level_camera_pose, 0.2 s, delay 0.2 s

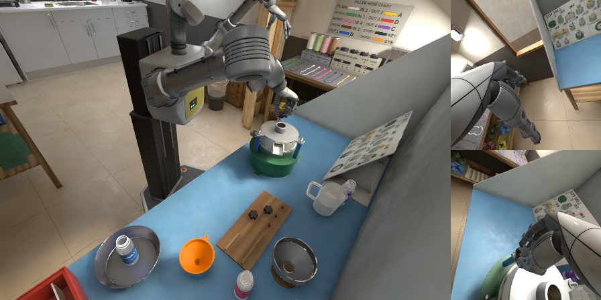R 288 477 834, -1 100 0, 97 1 26, 23, tips 15 31 134, 26 70 136, 6 70 135, -11 46 60. L 309 267 1359, 0 100 0, -95 0 30, 104, tips 9 10 133, 25 -112 135, 7 -113 135, -11 -113 131. Base. Camera 1464, 4 65 76, 100 -7 0
R572619459499600500597501526023t500500500i500500500m500500500r500500500 L577567590500600500405500530104t500500500i500500500m500500500r500500500 B500500500

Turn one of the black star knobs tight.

R572619458499600500581501441008t502530489i497483494m499485494
